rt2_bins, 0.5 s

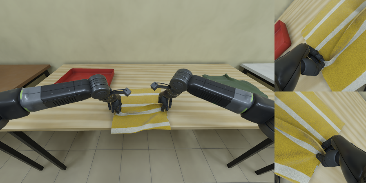R 559 -140 32, -29 1 -96, 95 15 -29, 0, tips 18 48 121, 22 59 127, 3 52 124, -13 49 122, -27 51 109. L 546 107 31, -20 -2 -98, -97 14 19, 0, tips 19 -48 121, 22 -60 126, 4 -53 123, -12 -50 122, -27 -53 110. Base. Head 0 29. Camera 173 0 469, 78 0 -62, 0 -100 0

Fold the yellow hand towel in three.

0 125 128 127 128 128 128 255 128 128 128 128 128 128 128 128 128 128 128 128 128 128 128 128 128 127 126 126 128 255 128 128 128 128 128 128 128 128 128 128 128 128 128 128 128 128 128 128 128 128
